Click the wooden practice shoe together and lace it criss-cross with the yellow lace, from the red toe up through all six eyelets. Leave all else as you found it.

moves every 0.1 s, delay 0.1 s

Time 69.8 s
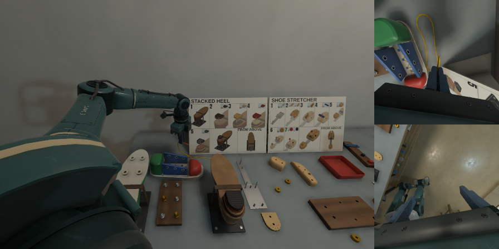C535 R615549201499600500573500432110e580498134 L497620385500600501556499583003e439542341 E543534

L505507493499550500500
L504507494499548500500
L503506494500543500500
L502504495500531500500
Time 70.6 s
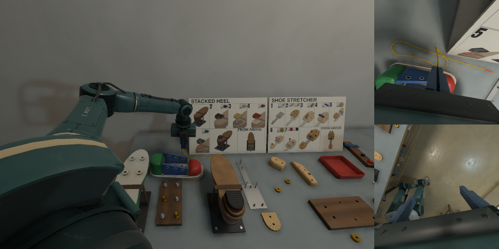C535 R615549201499600500573500432110e580498134 L499624381501600501600499498003e439543341 E543534

L500507500500500500500
L500514499499501500500
L500515499e504503501
L500512499e504500501
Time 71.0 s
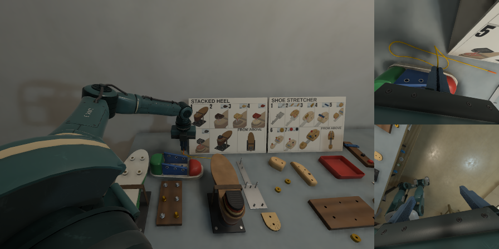C535 R615549201499600500573500432110e580498134 L499628380501600500600499497003e441545341 E543534

L500507498
L500503496
L500501492
L500500488
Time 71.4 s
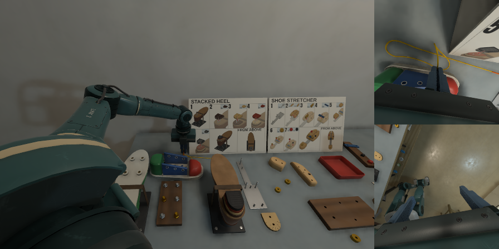C535 R615550201499600500573500432110e580498134 L499631378501600500600499497003e441545341 E543534

L500500486
L499500487
L499500491
L500501495500500500511
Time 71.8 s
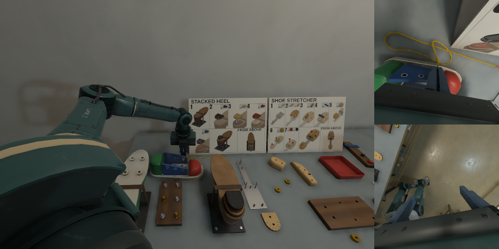C535 R615550201499600500573500432110e580498134 L499631374501600500600499497003e438545341 E543534

hold
hold
hold
L500499500
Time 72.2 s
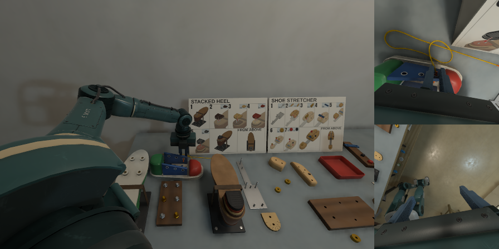C535 R615550201499600500573500432110e580498134 L499631373501600500600499497014e438545341 E543534

L500494501
L500487502
L500483501
L500481499
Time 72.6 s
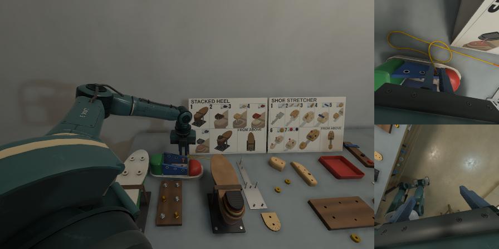C535 R615550201499600500573500432110e580498134 L499627373501600500600499497014e437544340 E543534

L501485495
L500491489
L499497484
L500500482
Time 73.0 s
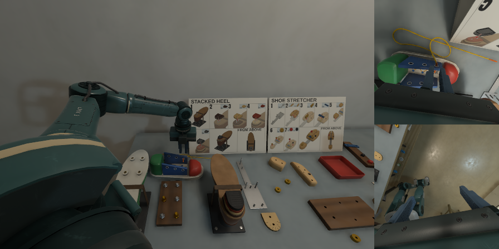C535 R615550201499600500573500432110e580498134 L499622369501600500600499497014e433542339 E543534

L500503485
L499505490
hold
L500501499
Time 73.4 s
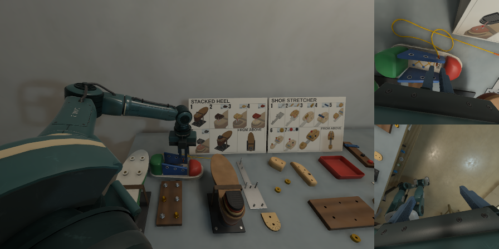C535 R615550201499600500573500432110e580498134 L498623364501600500600499497014e432543338 E543534

hold
hold
L501511501
L501521502
L500522501
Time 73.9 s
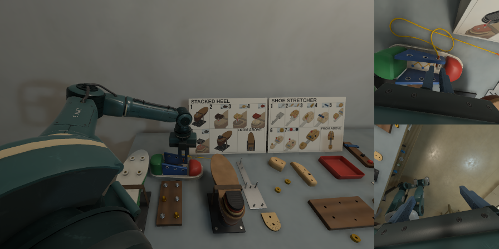C535 R615550201499600500573500432110e580498134 L499628365500600500600500497014e434544339 E543534

L499517501
L499510500e502500501
L500504500500501499486e502498501
L501500500
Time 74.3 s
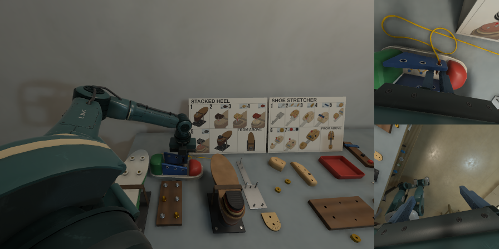C535 R615549201499600500573500432110e580498134 L499632365501600500600499497014e435545339 E543534

L500500500500500500500
hold
hold
L500499496
L500498492
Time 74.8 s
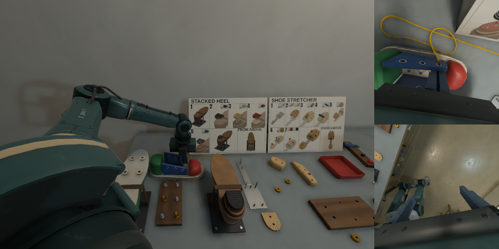C535 R615549201499600500573500432110e580498134 L499632365501600500600499497003e435544340 E543534

L500498489
L500498488
L499494489
L499488491
